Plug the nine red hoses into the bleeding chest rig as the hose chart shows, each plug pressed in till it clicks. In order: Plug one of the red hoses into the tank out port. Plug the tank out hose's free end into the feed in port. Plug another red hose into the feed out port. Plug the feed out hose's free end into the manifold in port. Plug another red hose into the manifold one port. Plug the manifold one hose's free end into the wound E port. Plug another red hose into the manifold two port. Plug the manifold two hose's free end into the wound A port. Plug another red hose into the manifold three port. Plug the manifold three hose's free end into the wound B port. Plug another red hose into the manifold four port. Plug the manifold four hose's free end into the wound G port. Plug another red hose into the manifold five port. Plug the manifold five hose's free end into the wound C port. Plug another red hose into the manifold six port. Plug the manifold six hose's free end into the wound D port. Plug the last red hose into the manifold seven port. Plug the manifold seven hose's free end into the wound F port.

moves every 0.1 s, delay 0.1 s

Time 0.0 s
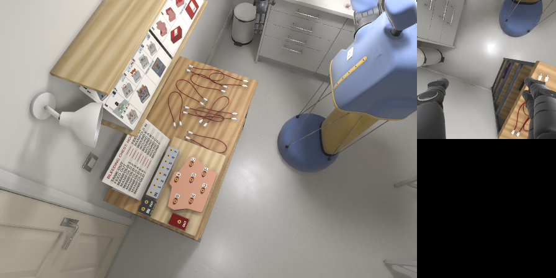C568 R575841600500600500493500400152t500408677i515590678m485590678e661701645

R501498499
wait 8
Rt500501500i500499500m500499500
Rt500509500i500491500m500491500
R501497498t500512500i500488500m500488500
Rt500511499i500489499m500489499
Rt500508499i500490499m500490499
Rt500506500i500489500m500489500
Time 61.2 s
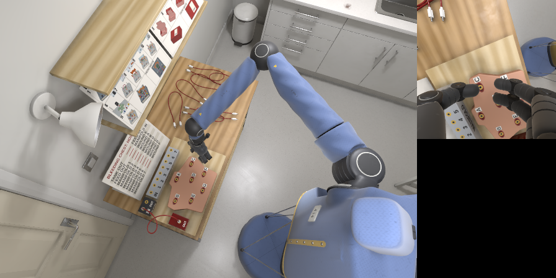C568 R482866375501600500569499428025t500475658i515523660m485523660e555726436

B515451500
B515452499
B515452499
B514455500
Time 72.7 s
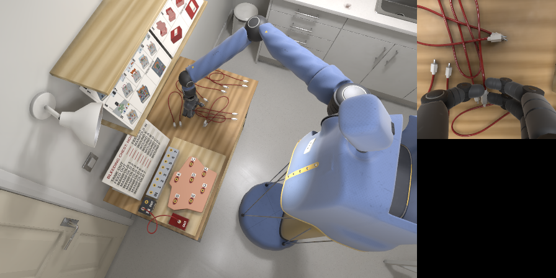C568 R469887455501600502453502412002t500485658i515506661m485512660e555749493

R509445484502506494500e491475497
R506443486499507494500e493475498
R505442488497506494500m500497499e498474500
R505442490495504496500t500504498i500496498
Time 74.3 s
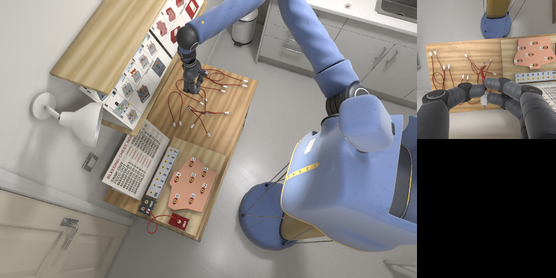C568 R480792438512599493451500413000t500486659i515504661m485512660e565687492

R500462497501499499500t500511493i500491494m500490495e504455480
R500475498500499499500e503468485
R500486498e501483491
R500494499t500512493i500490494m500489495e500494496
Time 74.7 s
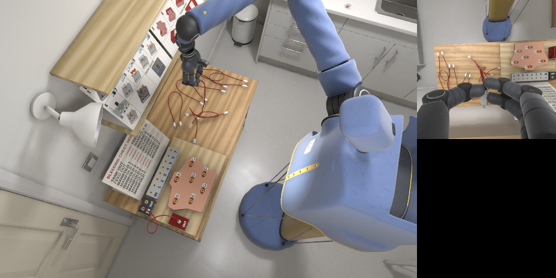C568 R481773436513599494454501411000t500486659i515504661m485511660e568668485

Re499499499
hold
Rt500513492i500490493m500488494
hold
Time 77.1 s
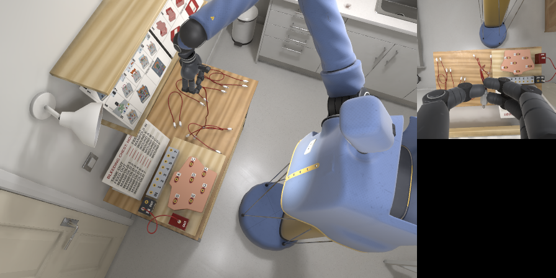C568 R483755415513599494454501411000t500486659i515503661m485511661e569643467

hold
R501499497
hold
hold
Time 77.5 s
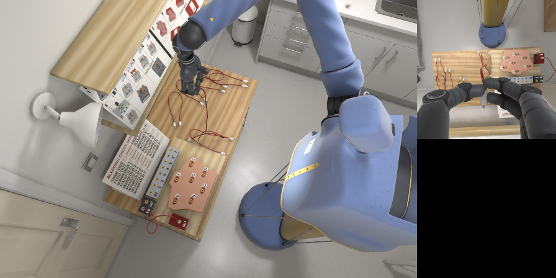C568 R482755413513599494454501411000t500486659i515503661m485511661e568643466

R501498499
hold
R500498499
hold
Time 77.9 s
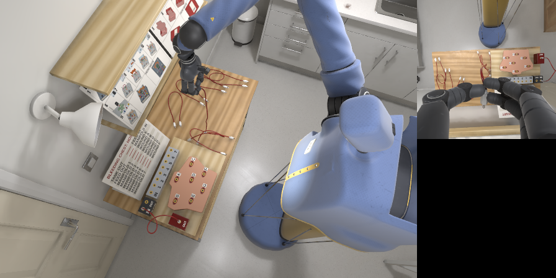C568 R483754413513599494454501411000t500486659i515504661m485511661e568643467

hold
hold
hold
hold
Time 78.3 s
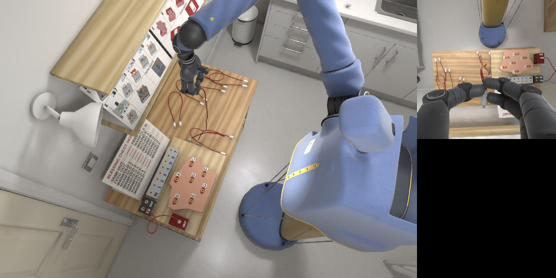C568 R482754413513599494454501411000t500486659i515504661m485511661e568643467

R501499498
hold
hold
hold
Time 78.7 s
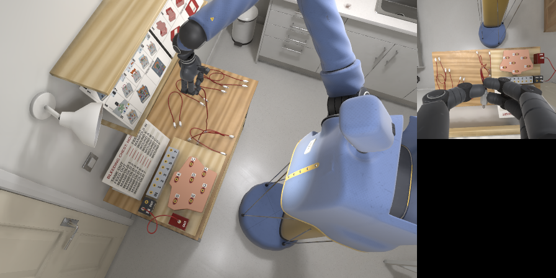C568 R482754413513599494454501411000t500486659i515504661m485511661e568643467

hold
hold
hold
hold
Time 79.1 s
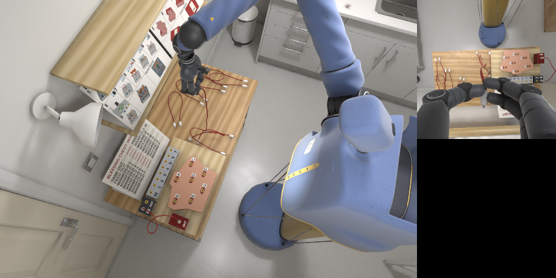C568 R482755413513599494454501411000t500486659i515504661m485511661e568643467

hold
hold
hold
hold
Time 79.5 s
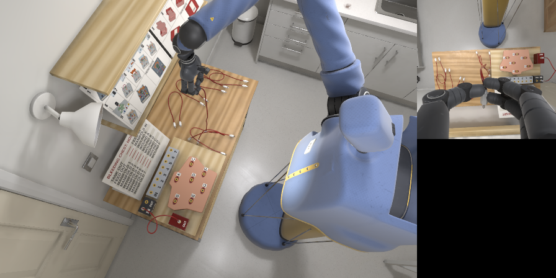C568 R482755413513599494454501411000t500486659i515504661m485511661e568643467

R501498500
R500498502
R498499506
R496501510
R494505515
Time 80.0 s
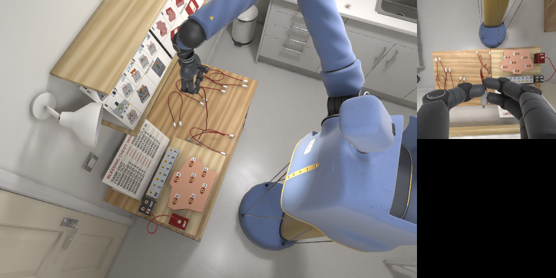C568 R482755415513599494454501411000t500486659i515504661m485511661e569643467

R494510519
R494516523499501500500
R494521526498502500500e499517514
R494525527499502501500e499518514
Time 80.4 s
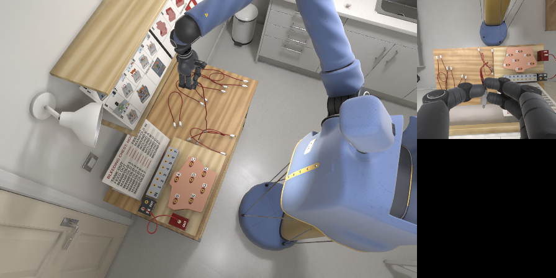C568 R479758422513599493454500411000t500486659i515504661m485511661e568647470

R493527526500502502500e498519514
R492526524501500501500e493517509
R492523522502498500500e489513503
R492517520503498500500e490509500
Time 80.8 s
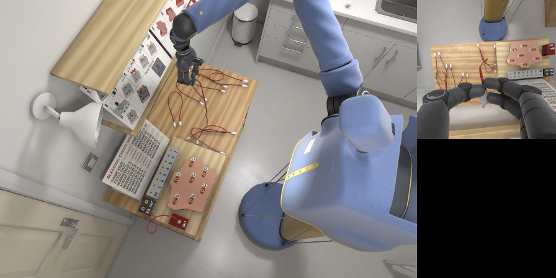C568 R476770435512599491451498413000t500486659i515504661m485511661e567654475

R493511520502498500500e492507500
R496505518
R498502514
R499500507
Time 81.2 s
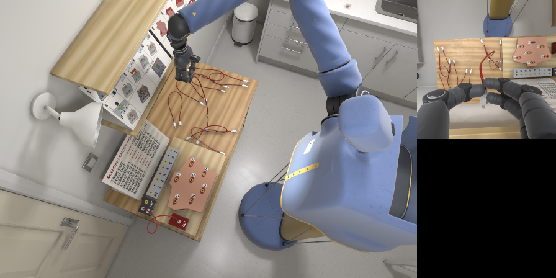C568 R472778446513599493454500411000t500486659i515504661m485511661e564657475

hold
hold
R501498497501500500500
R501498498
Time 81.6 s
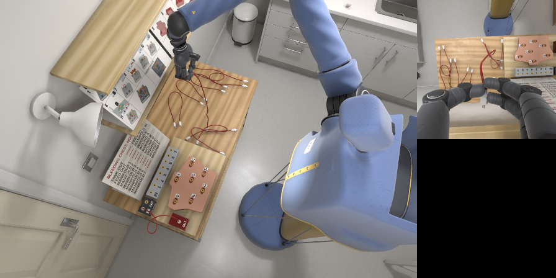C568 R471778448513599493454500411000t500486659i515504661m485511661e564657476

hold
hold
hold
R503498498
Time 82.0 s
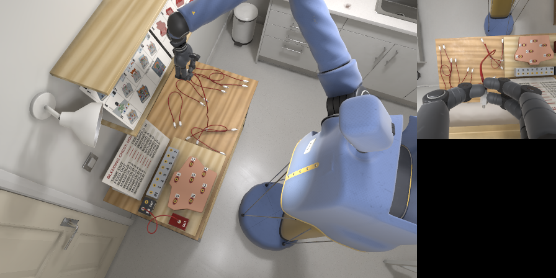C568 R471778448513599494454501411000t500486659i515504661m485511661e564657475

R505498497
R510498494
R515498492
R521495492500501500500
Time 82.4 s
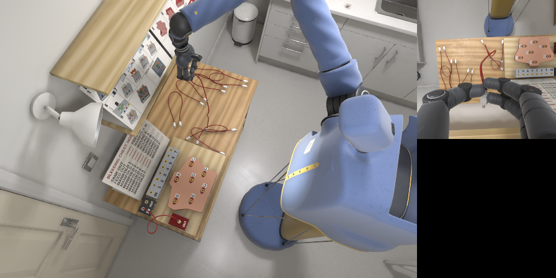C568 R474778447513599494454501411000t500486659i515504661m485511661e566657476

R527493492500502499500e516497507
R532490495501502498500e519493506
R535488499502501498500e521493507
R534489498502500498500e521495508
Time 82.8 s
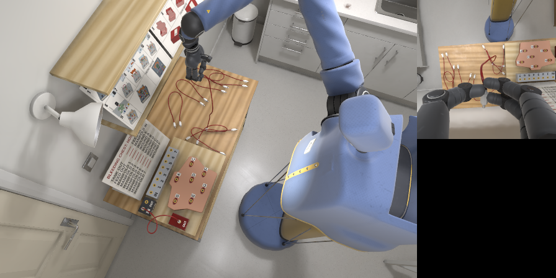C568 R485776445514599495452502412000t500486659i515503661m485511661e574655480

R533493495502499499500e520497507
R531497491501498500500e521500510
R531500489499498501500e524505514
R531500494497499501500e527508517
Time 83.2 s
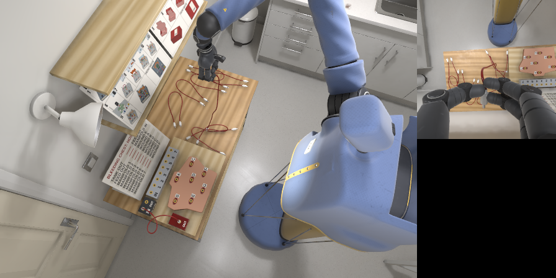C568 R501773443513599497454504411000t500486659i515504661m485511661e585653484

R531500500497500500500e528509517
R526498502
R518498501499500499500
R509498499
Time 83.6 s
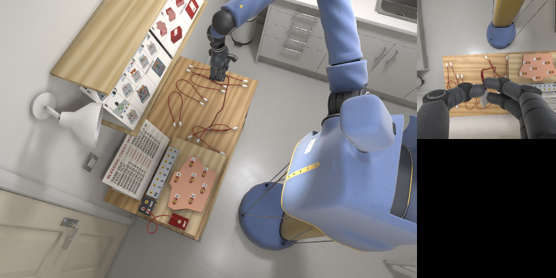C568 R513774444512599494454501411000t500486659i515504661m485511661e597655491

hold
R500498498
hold
hold
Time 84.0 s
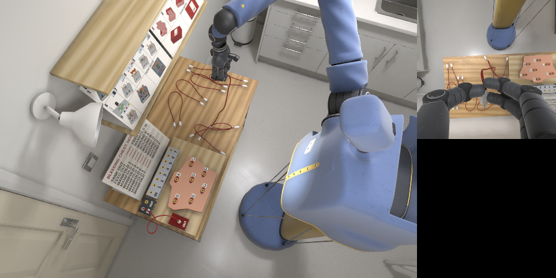C568 R514774444513599494454501411000t500486659i515504661m485511661e599656491

hold
hold
hold
hold
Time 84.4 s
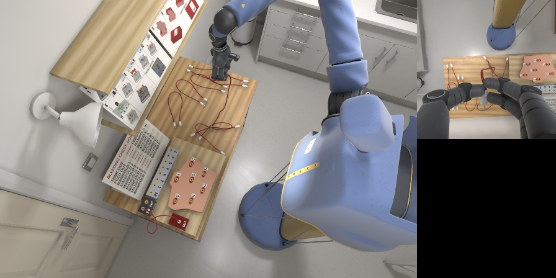C568 R514774444513599494454501411000t500486659i515504661m485511661e599656492

hold
hold
hold
hold
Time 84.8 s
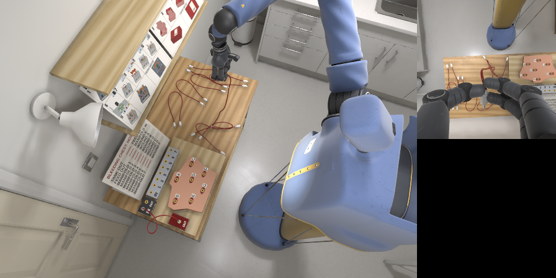C568 R514774444513599494454501411000t500486659i515504661m485511661e599656491

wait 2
R501499499
R502499501
R505499504
R508501507
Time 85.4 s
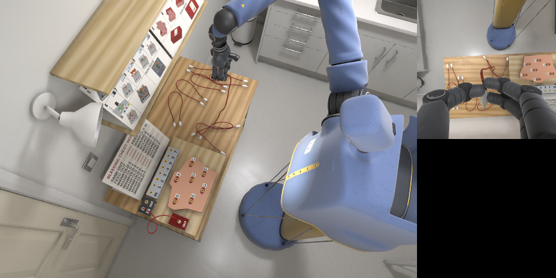C568 R514774444513599494454501411000t500486659i515504661m485511661e599656492

R510504511501500500500
R511509515502501499500e508507506
R511515518503501498500e503507505
R510520519504501497500e499509506
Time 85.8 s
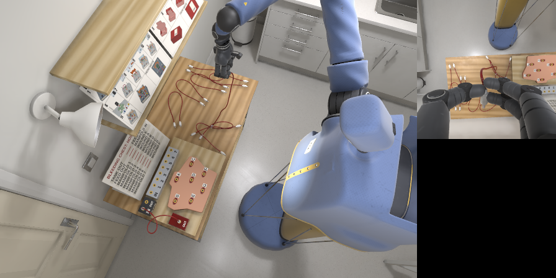C568 R517776449513599495454501411000t500486659i515504661m485511661e603658494

R510524519e500513508
R511528518501500499500e505518511
R513528518499499501500e513522515
R513525519498499502500
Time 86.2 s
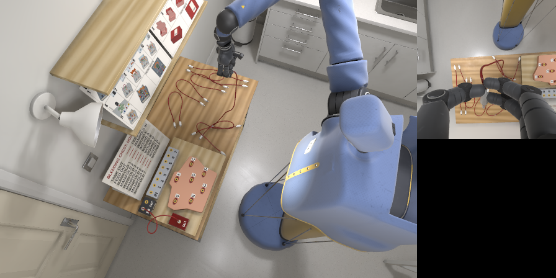C568 R522788459516599497453506412000t500486659i515504661m485511661e604663497

R512518519498499502500e522530520
R510513517498499502500e522533519
R507507513e517522513
R504502507e509510506
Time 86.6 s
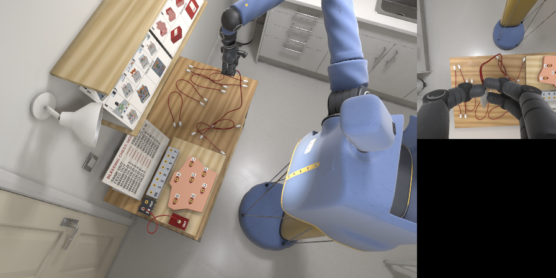C568 R527797468514599494454501411000t500486659i515504661m485511661e613675505

R502499502501500500500e503503502
hold
hold
hold
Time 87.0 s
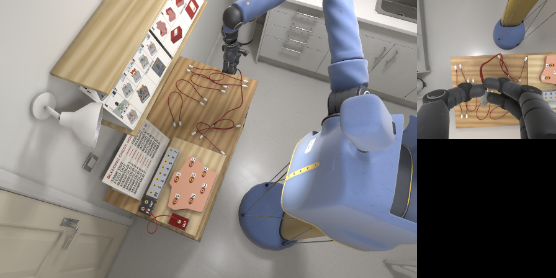C568 R528798471513599494454501411000t500486659i515504661m485511661e615677506

R500498497
R499498495
R498498490
R495498484
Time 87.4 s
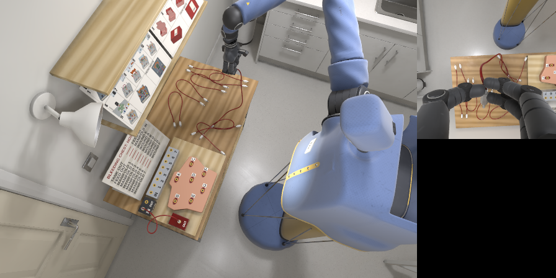C568 R528798470513599494454501411000t500486659i515504661m485511661e614677506

R492497478
R489495474
R487491470500501501500e483492493
R487486467e481487490
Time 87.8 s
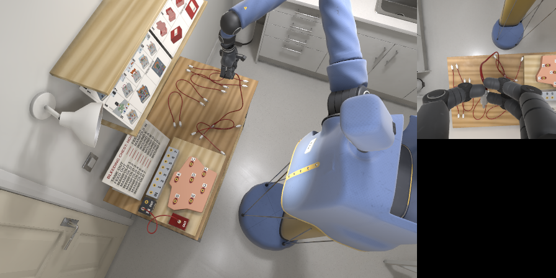C568 R524797462513599494454501411000t500486659i515504661m485511661e608675504

R487478463503502499500e474481485
R485472459505502498500
R483470456507502496500e456478474
R483469455508502494500e449474466
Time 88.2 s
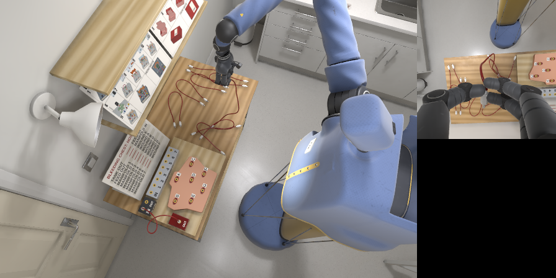C568 R518789447514599499452505412000t500486659i515504661m485511661e595666496

R482470455509502493500e447470458
R481470455509502493500e448470452
R481471455507501494500e454468447
R480475455504500496500e467461442
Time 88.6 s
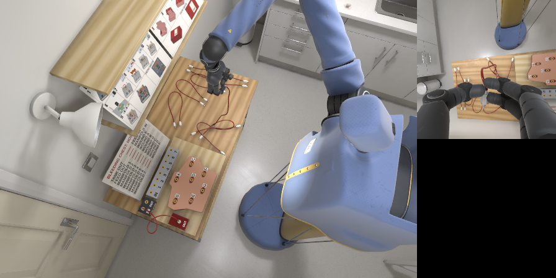C568 R511778430522597510451520415000t500486659i515504661m485511661e572653477

R480479457499499499500e480469455
R481483461492498504500e496491488
R483485467487497507500e508506513
R486484472486497508500e515511522
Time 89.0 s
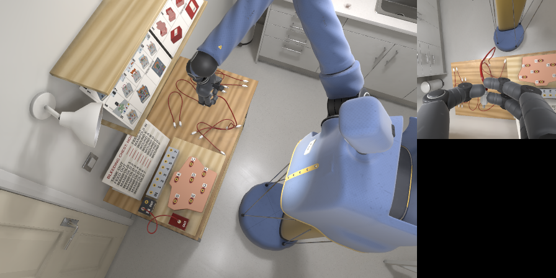C568 R502768411525596513452524416000t500486659i515503661m485511661e563640460

R487481473488498508500e513510519
R487479474491499506500e506505510
R488482478495499503500e500500501
R489488485
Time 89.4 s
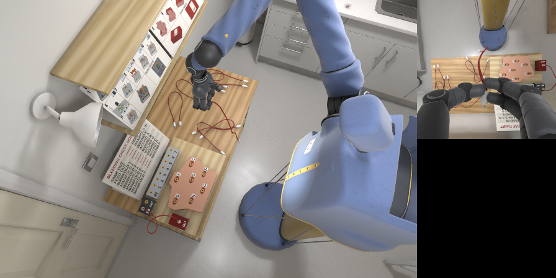C568 R494760397514599496454503411000t500486659i515503661m485511661e567642464

R492494491
hold
hold
hold
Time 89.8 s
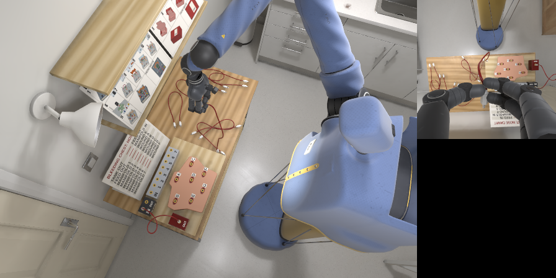C568 R490757393513599494454501411000t500486659i515503661m485511661e566641463

hold
hold
hold
R500499496
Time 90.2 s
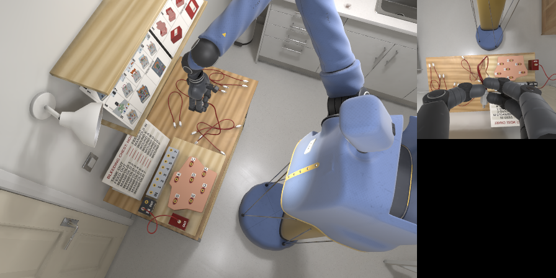C568 R491757394513599494454501411000t500487659i515503661m485511661e566641463

R500499496
hold
hold
hold
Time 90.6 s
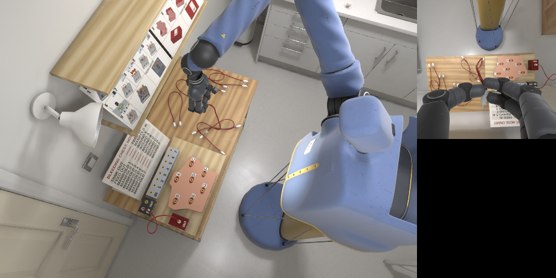C568 R490757393513599494454501411000t500487659i515503661m485511661e565642463

hold
hold
hold
hold
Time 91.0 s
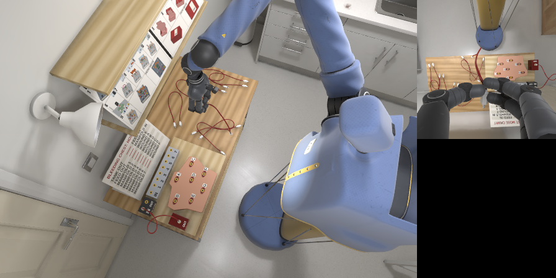C568 R491757393513599494454501411000t500487659i515503661m485511661e566642463

hold
hold
hold
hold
